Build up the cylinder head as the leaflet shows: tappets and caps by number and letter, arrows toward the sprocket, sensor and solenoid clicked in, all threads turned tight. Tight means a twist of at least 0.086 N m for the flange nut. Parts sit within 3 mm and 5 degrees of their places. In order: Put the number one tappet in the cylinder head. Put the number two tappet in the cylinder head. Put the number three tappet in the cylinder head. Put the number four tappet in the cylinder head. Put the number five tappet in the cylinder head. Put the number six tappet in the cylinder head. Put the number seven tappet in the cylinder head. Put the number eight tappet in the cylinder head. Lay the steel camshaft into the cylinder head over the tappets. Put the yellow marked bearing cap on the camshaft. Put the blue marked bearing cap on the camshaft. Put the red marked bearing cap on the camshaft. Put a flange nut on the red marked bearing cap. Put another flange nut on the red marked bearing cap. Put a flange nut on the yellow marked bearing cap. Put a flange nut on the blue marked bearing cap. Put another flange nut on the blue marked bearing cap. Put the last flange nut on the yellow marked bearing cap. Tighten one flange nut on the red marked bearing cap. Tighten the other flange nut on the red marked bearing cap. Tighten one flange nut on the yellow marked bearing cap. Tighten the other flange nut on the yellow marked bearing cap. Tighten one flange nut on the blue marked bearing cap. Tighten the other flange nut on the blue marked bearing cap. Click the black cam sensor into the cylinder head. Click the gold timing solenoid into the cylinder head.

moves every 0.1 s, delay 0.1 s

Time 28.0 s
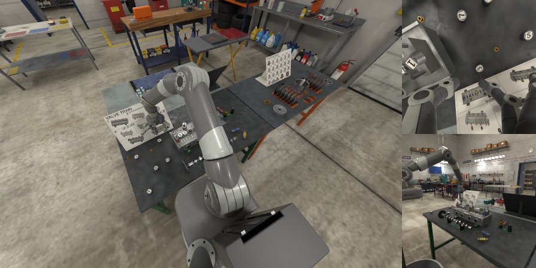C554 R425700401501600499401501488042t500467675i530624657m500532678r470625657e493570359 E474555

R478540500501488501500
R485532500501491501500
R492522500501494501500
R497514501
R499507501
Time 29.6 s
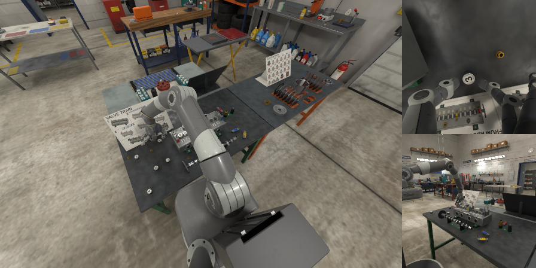C554 R416725401500600500405500470042t500467675i530624657m500532678r470625657e482592363 E474555

R501512500
R500505500
hold
hold
Rt500503500m500496500
Rt500507500m500494500
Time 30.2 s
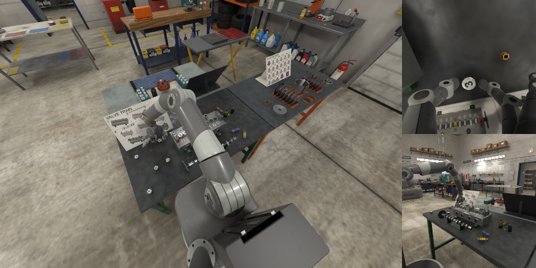C554 R416730401500600500405500470042t500467675i530624657m500532678r470625657e481596364 E474555

Rt500503500i500499501m500495499r500498501
Rt500502500i500501500m500498500r500500501
Rt500504500m500496500
hold
Rm500496500r500501500
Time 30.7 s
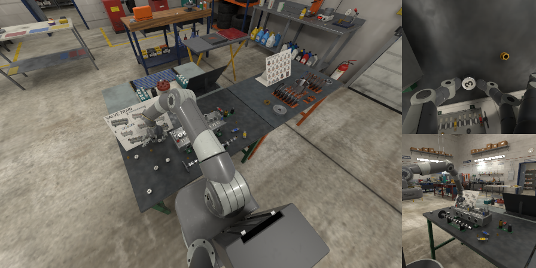C554 R416730401500600500405500470032t500471675i530625656m500526678r470624657e481596364 E474555

Rt500501500m500497499
Rt500504498i500498501m500491497r500495505
Rt500508497i500494505m500486495r500492507
Ri500491507r500491508
R500500500t500509498i500493506m500486496r500491506
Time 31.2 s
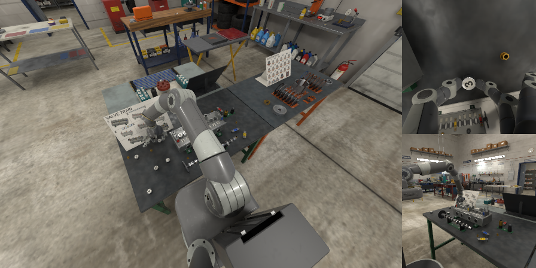C554 R416730401500600500405500470027t500473675i530619662m500524678r470620661e481596364 E474555

Ri500495504r500493505
Ri500497502r500492505
Rr500492505
R500499500t500509497i500498501r500492505
R500493500i500498501r500493504
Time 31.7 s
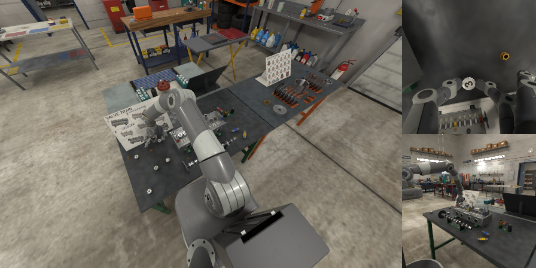C554 R416730401500600500405500470027t500473676i530609669m500523678r470607670e481596364 E474555

R501483500i500497502r500495503
R503467500500502500500i500496503
R506455500500506500500
R515450502500514500500i500499500m500486495r500499500e519461494
R524450503499521500500i500503498e525459493
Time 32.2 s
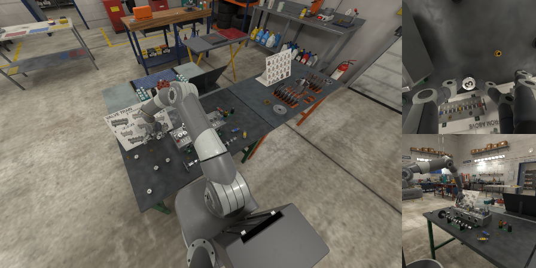C554 R418716401500600501403500474027t500474675i530605672m500523678r470600675e484585362 E474555

R531452504499527500500e525459489
R534453503499530500500r500497501e524459486
R535455503499531499500e524462484
R535458504499531499500r500496501
R537466504499531499500
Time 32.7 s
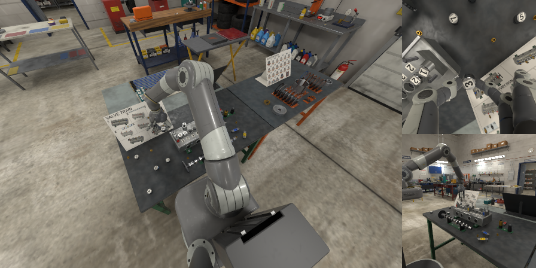C554 R434690403499600501403499524027t500474675i530606672m500523678r470597675e498562355 E474555

R538474504499531500500
R539486504499531500500
R541497504499530499500
R542509504499530499500
R543518505500530500500
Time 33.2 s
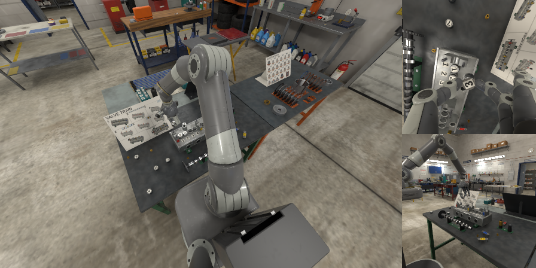C554 R455679405500600500433500575027t500474675i530606672m500523678r470594676e508549347 E474555

R543524505500528500500
R540526504500526500500
R533524503500521500500
R524520503500515500500
R514516501500509499500
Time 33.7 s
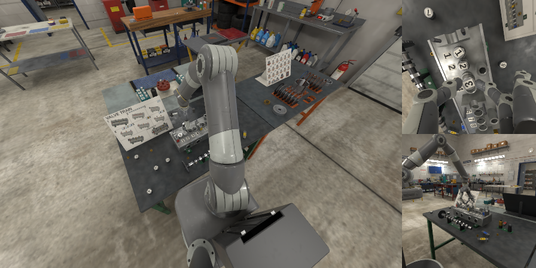C554 R477691407500600500479500598027t500474675i530606672m500523678r470594676e513550349 E474555

R505512500
R500507500500501500500
hold
hold
hold
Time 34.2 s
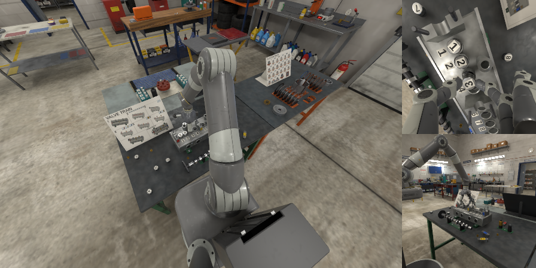C554 R481697408500600500488500599027t500474675i530606672m500523678r470594676e513553352 E474555

R500500499
hold
hold
hold
R500504500
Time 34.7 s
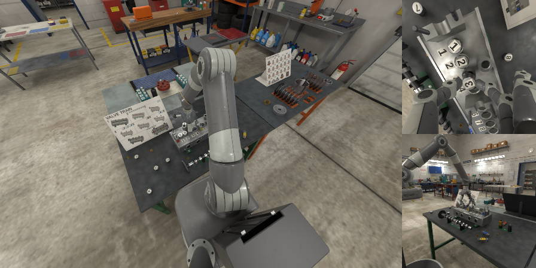C554 R481697408500600500487500599027t500474675i530606672m500523678r470594676e513553352 E474555

R500508500
R500509499
R500508499
R500508500
R500509500
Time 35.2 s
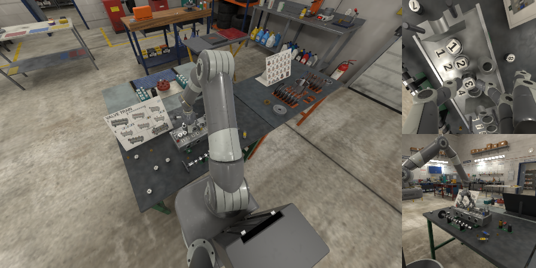C554 R481701408500600500487500599026t500474675i530606672m500524678r470594676e512555353 E474555

R500506500
hold
hold
Rt500506498i500501499m500489496
Rt500502499i500501500m500496499
Rt500499500m500501500
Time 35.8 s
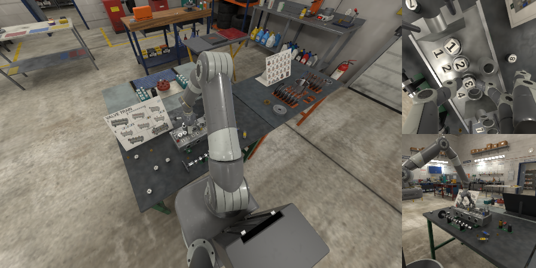C554 R481703408500600500487500599027t500474675i530606672m500524678r470594676e512556354 E474555

Rt500498500i500502499m500502500
Rt500497500m500503500
Rt500496500i500499501m500504500
Rt500495500i500508494m500505500r500514493
Rt500497500i500509493r500520489
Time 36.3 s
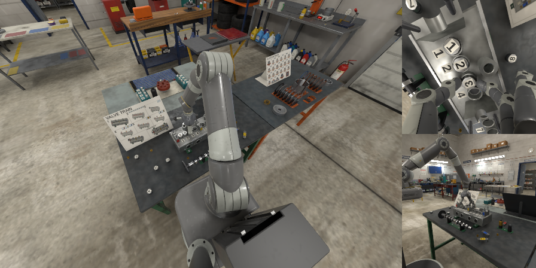C554 R481703408500600500487500599033t500471675i530607671m500527678r470594676e512556354 E474555

Rt500498500i500508494
Ri500514489r500517488
R500499500
R500495500r500509493
R500491500i500505496r500505496e505495497
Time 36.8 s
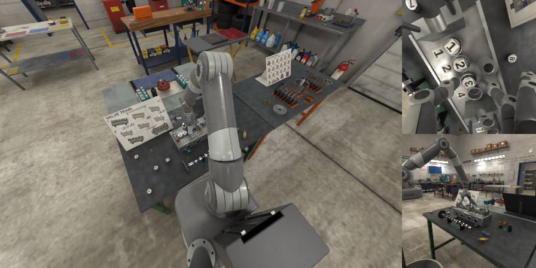C554 R481703408500600500487500599040t500467675i530618663m500531678r470619661e512556354 E474555

R500489499i500505496
R500490499
R500493500i500502498
Ri500502498
hold
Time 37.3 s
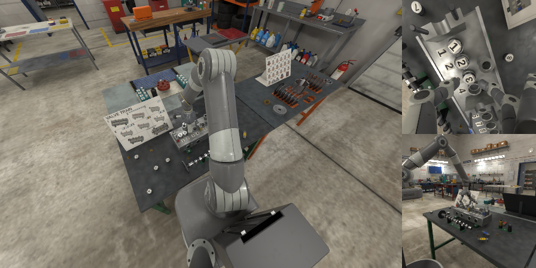C554 R481698408500600500487500599040t500467675i530623659m500531678r470624657e513553352 E474555

Ri500503497
R500499500
R499492499
R498483497t500499500m500501500
R493474487500499500500
R485469476
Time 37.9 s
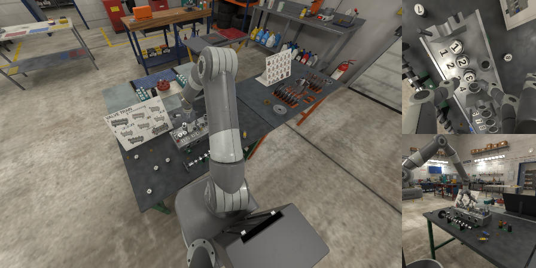C554 R480694407500600500487500599041t500467675i530622659m500531678r470624657e514551350 E474555

R477473463500498500500
R472480455500498500500
R471484452500498500500
R470484451499498500500
R470486451499498500500
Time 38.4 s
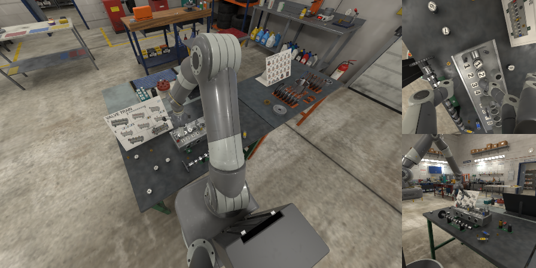C554 R468681387500600501484499599042t500467675i530622659m500532678r470624657e509538334 E474555

R470490450499498499500
R469496450499497499500
R469502450499497500500e488496486
R470509451
R471515452499498500500
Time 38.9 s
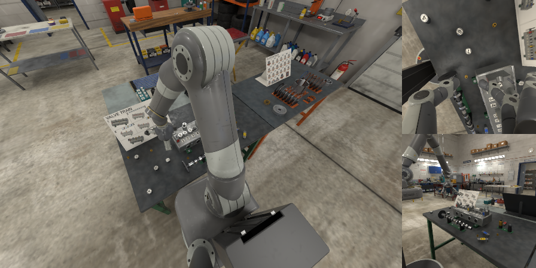C554 R451677359500600501480499598042t500467675i530622659m500532678r470624657e502532322 E474555

R471522454499497500500
R473527455500497501500
R474531457500498501500
R475533459500498501500
R475534459500498501500
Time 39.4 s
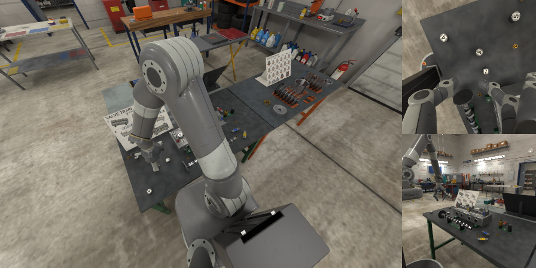C554 R435690333501600500476500597042t500466675i530622659m500532678r470624657e485536319 E474555

R475534459500498500500
R476534459500497500500
R477533461
R480530467500498501500
R484526474
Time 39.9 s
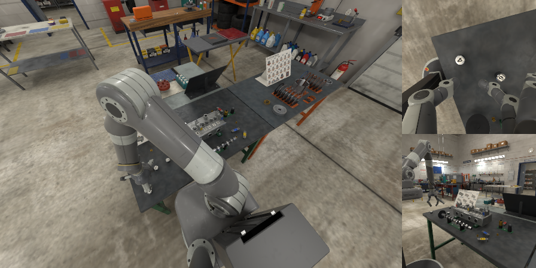C554 R422709311501600500472500596042t500466675i530622659m500532678r470624657e461549311 E474555

R491519485
R497513494
R500507499
hold
hold
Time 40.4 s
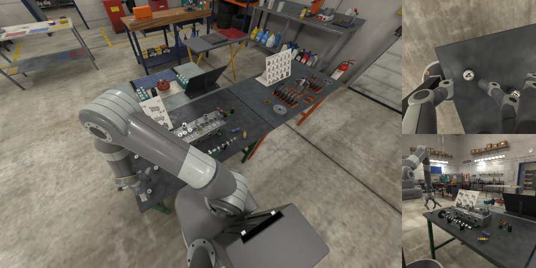C554 R417719303501600500470500596042t500466675i530622659m500532678r470624657e451557306 E474555

hold
hold
R500506500
R500514500
R500519500
R501520500
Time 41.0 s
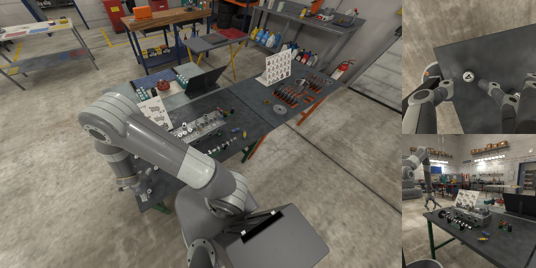C554 R417722303500600500471500596042t500466675i530622659m500532678r470624657e449559306 E474555

R501516500
R500511500
R500506500
hold
hold
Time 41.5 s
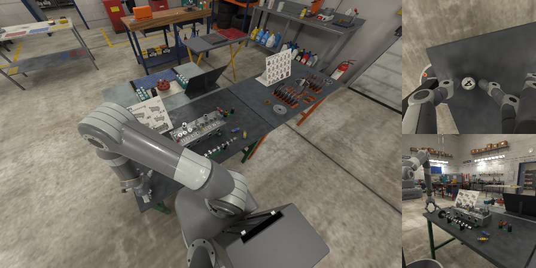C554 R417730303500600500471500596042t500466675i530622659m500532678r470624657e445566305 E474555

Rt500503500i500502498m500496500
Rt500507500m500494500
Rt500503500i500502498m500495499r500499501
Rt500502500i500503497m500497500r500501500
Rt500504500m500495500
hold
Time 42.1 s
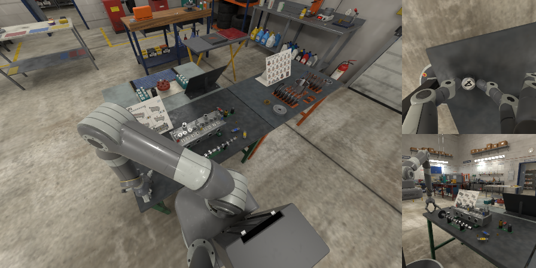C554 R417730303500600500471500596033t500471675i530621660m500527678r470624657e445565305 E474555

Rm500496500
Rt500501500m500497499
Rt500504499i500501499m500491497r500498502
Rt500508497i500497502m500486495r500494505
Rt500509497i500493505m500486495r500490508
Rt500510497i500493505m500486495r500491507
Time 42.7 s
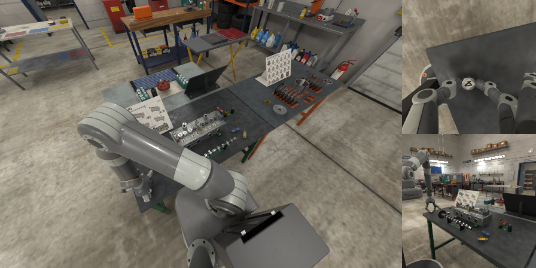C554 R417730303500600500471500596027t500473676i530618663m500523678r470622660e445565305 E474555

Ri500496503r500492506
Ri500499500r500492505
Ri500501499r500492505
R501498500r500492505
R501492500i500503498r500492505
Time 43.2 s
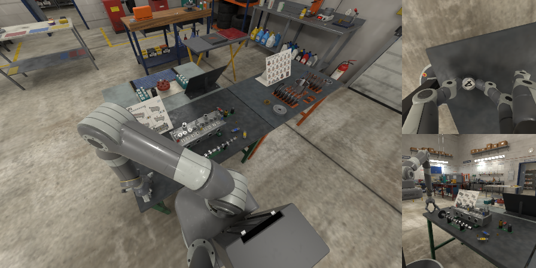C554 R417730303500600500471500596026t500473675i530605672m500523678r470608670e445566305 E474555

R501484502
R506474510500499500500
R513467519500498500500e528473520
R519464529500498500500
R524464536500498500500
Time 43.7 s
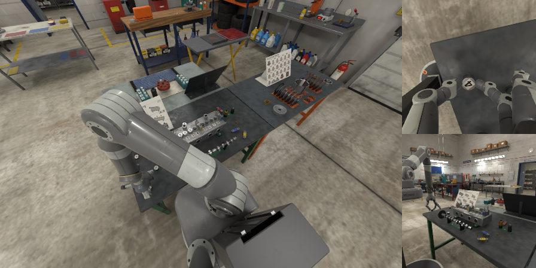C554 R420719307500600500469500595026t500473675i530604673m500523678r470600674e453556309 E474555

R526464539499497500500
R526464539499497499500
R526464539500497499500
R525464539500497499500
R526464539499497499500
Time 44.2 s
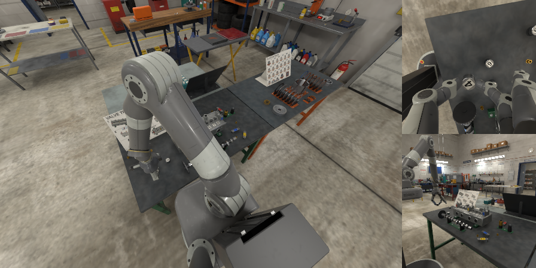C554 R434699328499600501464499593026t500473675i530604673m500523678r470600675e478541320 E474555

R526465541499497500500
R527469543500497500500
R528474544500497499500
R529481546500497499500
R531488549500497499500
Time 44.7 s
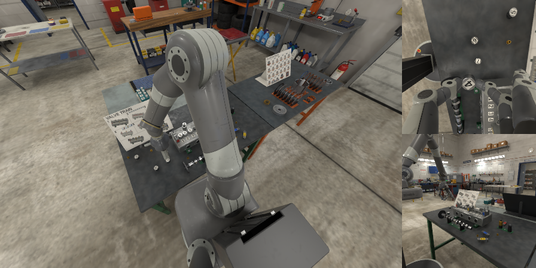C554 R449681351499600500458499591026t500473675i530605673m500523678r470600675e501532323 E474555

R532495550500497500500
R532502549500497500500e520510521
R532510548500497499500e518515526
R532515548500498499500e514517528
R531518547500498500500
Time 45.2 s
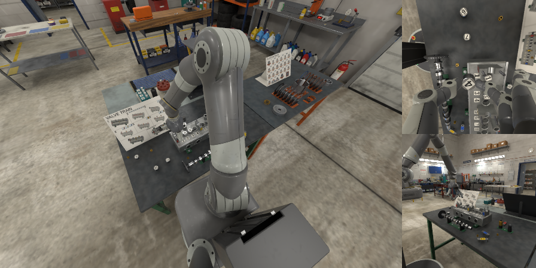C554 R466679378500600500452500588026t500473675i530605672m500523678r470600675e513536333 E474555

R531518547501497500500
R531519546501497500500
R529519545501497500500
R525518539
R520516530501499500500
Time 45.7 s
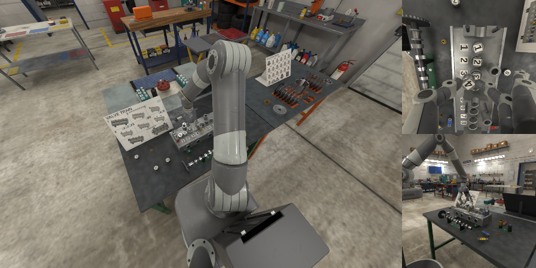C554 R483690404500600499448501585026t500473675i530605672m500523678r470600675e521549349 E474555

R512513518501499500500
R504510507
R500506501
hold
R500500499
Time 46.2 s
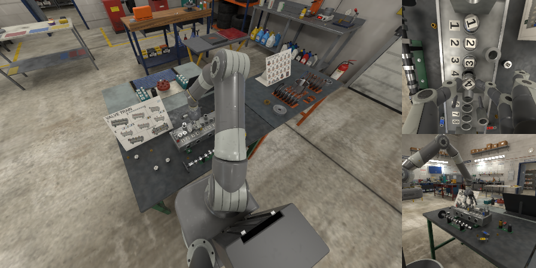C554 R489697413500600499447500585026t500473675i530605672m500523678r470600675e524556355 E474555

R500500500
hold
hold
hold
R500504499
R499508499
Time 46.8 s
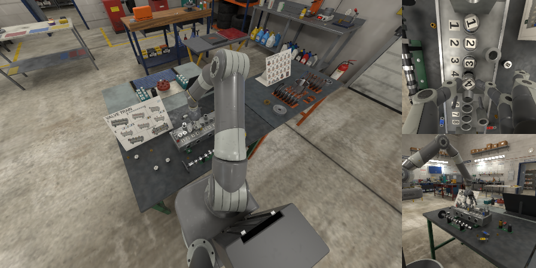C554 R489697413500600500447500585026t500473675i530605672m500523678r470600675e523556355 E474555

R499509500
R500508500
R501509500
R500510500
R500506500
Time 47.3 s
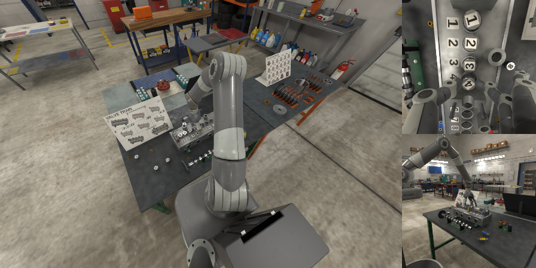C554 R489702413500600500447500585026t500473675i530605672m500523677r470600675e522558357 E474555

R500501500
hold
hold
Rt500507498i500502498m500490497
Rt500502499i500501499m500496499
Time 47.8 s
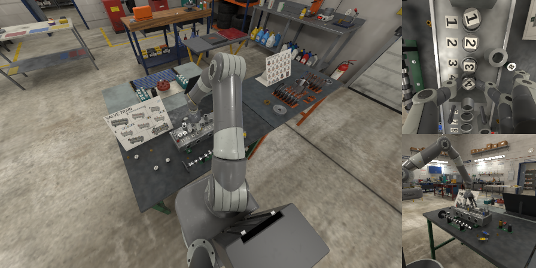C554 R489703413500600500447500585026t500473675i530605672m500523677r470600675e522559357 E474555

Rt500499500i500501500m500501500
Rt500498500m500502500
Rt500497500i500503498m500503500
Rt500496500m500504500
Rt500495500i500510493m500505500r500512493
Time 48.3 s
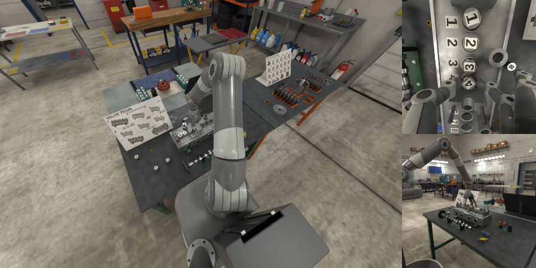C554 R489703413500600500447500585032t500471676i530604672m500526678r470600675e522559358 E474555

Rt500497500i500513491r500514491
Ri500512491r500513492
Ri500511491r500506495
R500499500i500505495m500501500r500513490
R500496500i500510492
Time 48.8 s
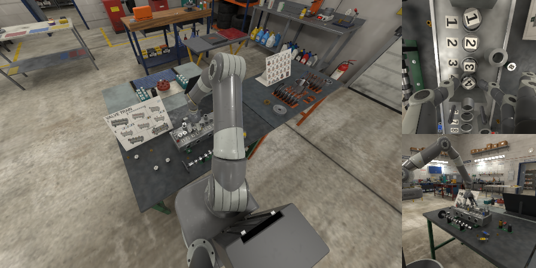C554 R489703413500600500447500585040t500467676i530616664m500530678r470614666e522559358 E474555

R500491500i500508493
R500489500r500504497
R500489499i500504496
R500493499i500504496
hold
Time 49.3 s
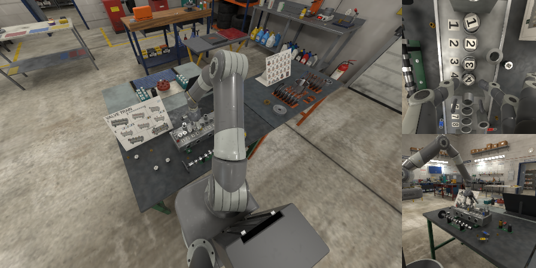C554 R489698413500600500447500585040t500467676i530622660m500531678r470625657e523557355 E474555

Ri500503497
hold
R500499500
R499491500e503496497
R496482499500499500500t500499500i500503497e503491492
R485472493500496500500e497485487
R473467487500494500500e491481483
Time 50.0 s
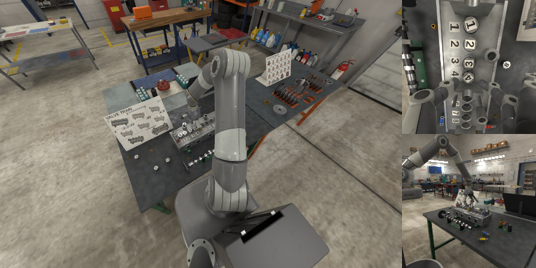C554 R488694413500600500446500584041t500467676i530620661m500531678r470625657e524554353 E474555

R458471482500491499500i500503497e484485485
R449481478500489499500
R445491476500488500500i500503497
R444498476499487500500i500503497
R444506476499487500500i500503497
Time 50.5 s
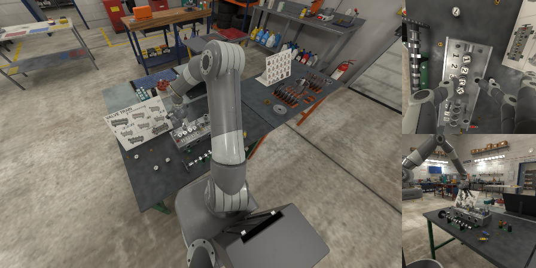C554 R465681403500600501432500573041t500467676i530618663m500531678r470625657e514547346 E474555

R445513476500488500500
R447519477500488500500i500505496
R447522477500488501500
R448524478500488501500e468522508
R448524478501488501500i500505496e467524506
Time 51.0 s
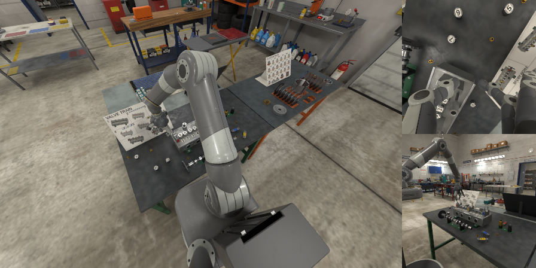C554 R435689389501600500416501555041t500467676i530619663m500531678r470625657e496555349 E474555

R448524477501488501500i500505496
R448524477500488501500
R448524477500488501500
R449524478501488501500
R449524477501488501500
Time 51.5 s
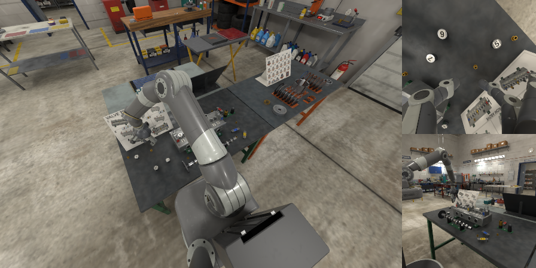C554 R406703377500600499406501534041t500467676i530624657m500531678r470625657e476570350 E474555

R450523478501489501500
R457521482501490501500
R466519486500492501500
R481516492500495501500
R493513497
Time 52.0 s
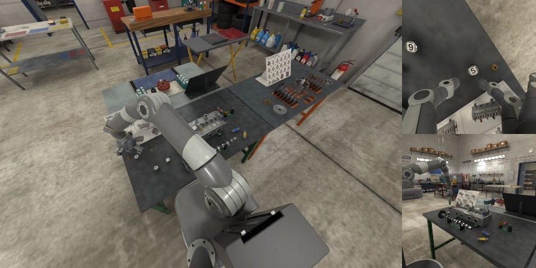C554 R381715366501600500401501515041t500467676i530625657m500531678r470625657e458588345 E474555

R498507500
hold
hold
hold
hold
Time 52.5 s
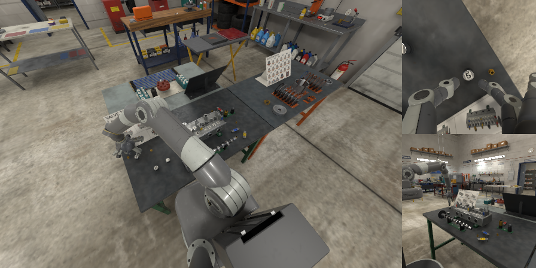C554 R379719365500600500401500513041t500467676i530625657m500531678r470625657e456591344 E474555

hold
R501507500
R501514500e499511503
R500519500e498515503
R500520500e498515502
R500517500
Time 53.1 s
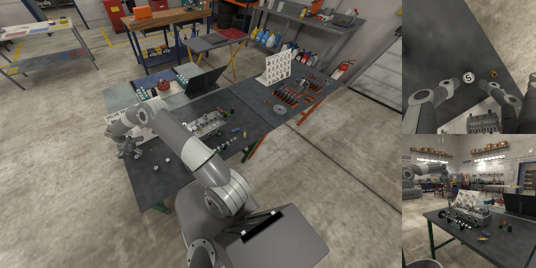C554 R379724365500600500401500513041t500467676i530625657m500531678r470625657e455596345 E474555

R501512500
R501506500
hold
hold
Rt500504500m500496500
Rt500510500m500495500
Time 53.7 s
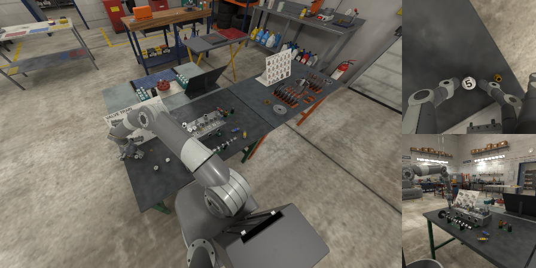C554 R379730365500600500401500513041t500467676i530625657m500531678r470625657e454600345 E474555

Rt500505500
Rt500505500m500495500
Rt500504500m500495500
Rm500499500
Rt500503499i500498501m500495498r500499501
Rt500506498i500494505m500490497r500496504
Rt500508497i500493506m500485495r500492507
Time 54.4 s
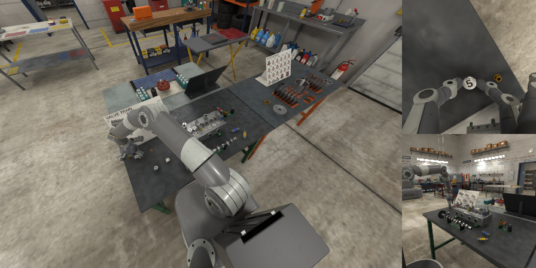C554 R379730365500600500401500513029t500474676i530624657m500526678r470625657e454600345 E474555

Ri500492506r500491507
Rt500509497i500492506m500485495r500492506
Ri500492506r500492506
Ri500492505r500492505
R500498500i500492505r500492505
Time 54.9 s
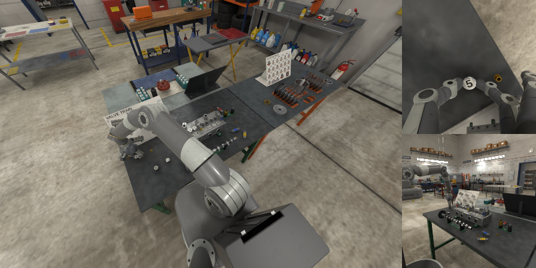C554 R379730365500600500401500513026t500475676i530613666m500524678r470613666e455600345 E474555

R500492500i500492505r500493504
R502484501i500492505r500492504
R511475505500502500500t500509497i500492505r500493504
R522468510500505500500i500493503r500493503
R534465516500508500500r500494503
